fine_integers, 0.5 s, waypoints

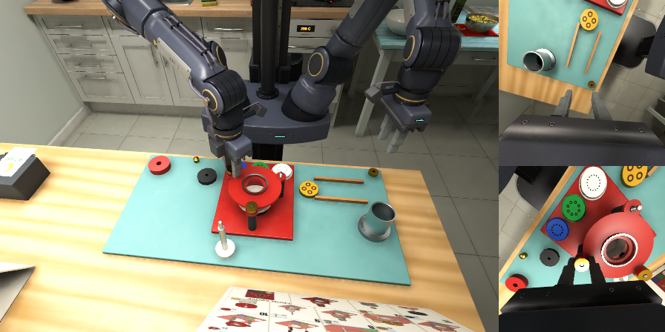R 451 -55 978, 0 0 -100, 68 73 0, 25. L 386 318 1043, 0 0 -100, -97 -24 0, 37. Base. Camera 912 59 1495, -67 -10 -73, -12 99 -3
45123,-5502,97786,11543,29213,-58,2540,38626,31798,104290,-24702,19408,-52,3703,0,0,0

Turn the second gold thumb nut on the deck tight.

45121,-5492,97821,18695,25184,30,1403,38634,31788,104291,-24701,19407,-50,3703,-7,-8,2
